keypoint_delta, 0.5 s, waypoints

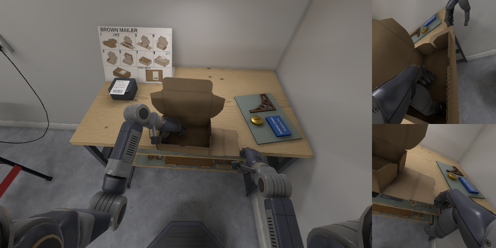R 232 632 289, -18 96 20, 34 -13 93, 53, tips 15 13 124, 20 81 125, 4 81 125, -12 81 122, -28 83 109. L -57 607 392, 0 100 1, -91 0 -41, 61, tips 15 -10 124, 21 -85 125, 4 -87 125, -12 -88 122, -27 -90 109. Base. Head 0 52. Camera 1474, 0 79 62, 100 0 0

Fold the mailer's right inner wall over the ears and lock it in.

R514479503461487492452490505t500500500i501500500m500500500r500500500l500500500 L499515499496499495504500498t500502500i500499501m500500500r500500500l500500500 B500500500
